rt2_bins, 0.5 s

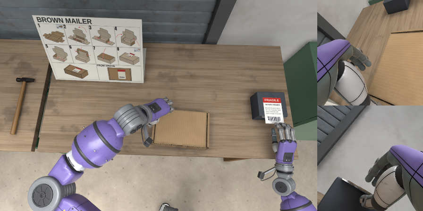R 611 -155 929, 88 29 -37, 36 11 93, 26, tips 15 26 124, 21 68 125, 4 68 125, -13 68 122. L 479 301 1002, 0 0 -100, -86 51 0, 80, tips 15 1 124, 21 -95 125, 4 -95 125, -12 -95 122. Base. Camera 292 240 1784, 28 10 -95, 34 -94 0

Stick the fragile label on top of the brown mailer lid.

0 149 135 127 128 128 128 185 128 128 128 128 128 128 128 128 128 128 128 128 128 128 128 128 128 128 42 128 128 128 128 128 128 128 128 128 128 128 128 128 128 128
